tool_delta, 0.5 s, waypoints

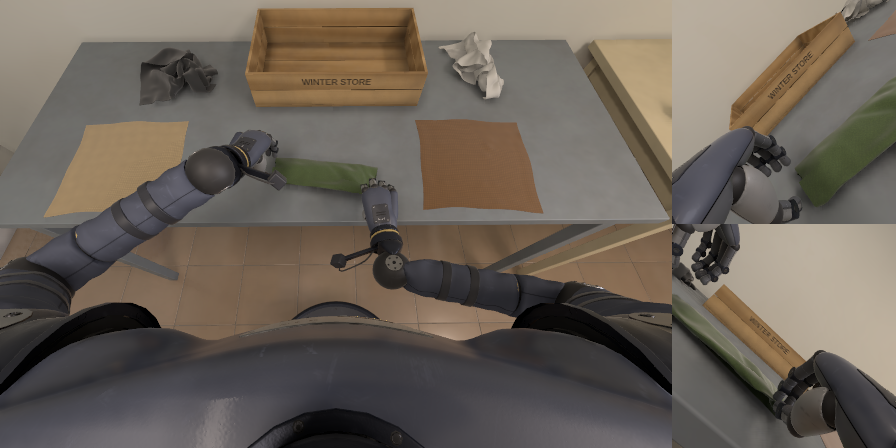R 79 567 334, 0 72 69, -14 -69 71, 0, tips 15 44 122, 21 55 125, 4 52 124, -13 50 121, -27 52 109. L -162 520 393, 0 97 24, -24 23 -94, 38, tips 14 -20 124, 21 -74 125, 4 -74 125, -13 -74 121, -27 -76 109. Base. Head 0 66. Camera 597, 0 91 41, 100 0 0

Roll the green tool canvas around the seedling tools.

R500500500500500500500t501505498i500495498m500500500r500501500l500499500 L504473507478505498501t501501500i500499500m500501500r500500500l500499500 B500500500
